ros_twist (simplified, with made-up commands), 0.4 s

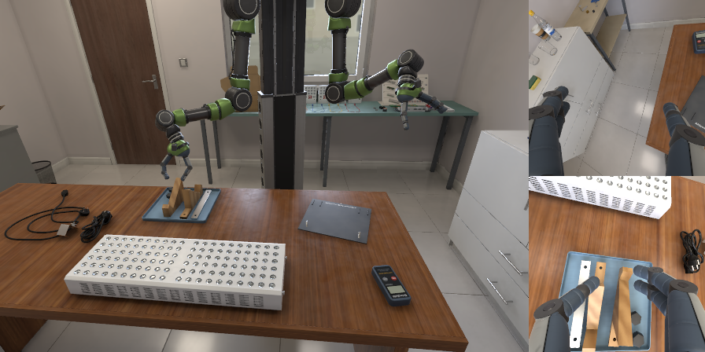R 309 -571 180, 44 -25 -86, -13 -97 21, 47, tips 0 -33 145, 12 31 147, -12 31 147. L 492 401 392, 64 27 -72, -3 -92 -38, 126, tips 0 75 145, 12 -74 147, -12 -74 147. Base. Camera 1425 -408 704, -88 17 -45, 20 98 -3

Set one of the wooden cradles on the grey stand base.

right_twist: {linear: {x: 0.001, y: 0.001, z: 0.000}, angular: {x: 0.00, y: 0.00, z: 0.00}}
right_gripper: {position: 0.047}
right_thumb: {thumb_x: 0.000, thumb_y: 0.000, thumb_z: 0.000}
right_index: {index_x: 0.000, index_y: 0.000, index_z: 0.000}
right_middle: {middle_x: 0.000, middle_y: 0.000, middle_z: 0.000}
left_twist: {linear: {x: 0.001, y: 0.001, z: -0.001}, angular: {x: 0.00, y: 0.00, z: 0.00}}
left_gripper: {position: 0.126}
left_thumb: {thumb_x: 0.000, thumb_y: 0.000, thumb_z: 0.000}
left_index: {index_x: 0.000, index_y: 0.000, index_z: 0.000}
left_middle: {middle_x: 0.000, middle_y: 0.000, middle_z: 0.000}
cmd_vel: {linear: {x: 0.138, y: 0.182}, angular: {z: -0.391}}
